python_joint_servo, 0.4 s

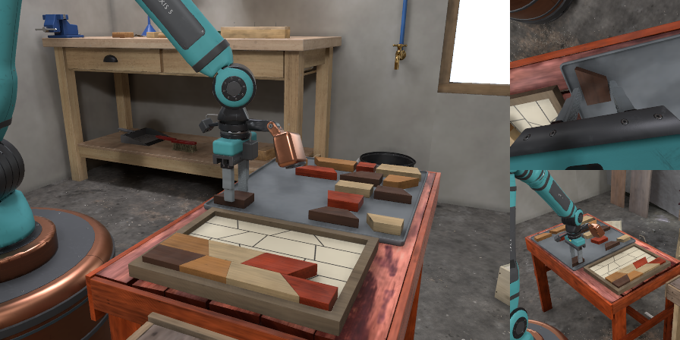R joints -23 11 130 0 39 26, 562 210 593, 0 0 -100, 6 100 0, 52. Camera 939 -603 926, -36 88 -30, 93 38 -1
arm.servo_j([-0.397, 0.193, 2.262, -0.003, 0.686, 0.462])
arm.gripper.move(0.052)

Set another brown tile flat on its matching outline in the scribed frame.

arm.servo_j([-0.396, 0.189, 2.260, -0.004, 0.693, 0.462])
arm.gripper.move(0.036)
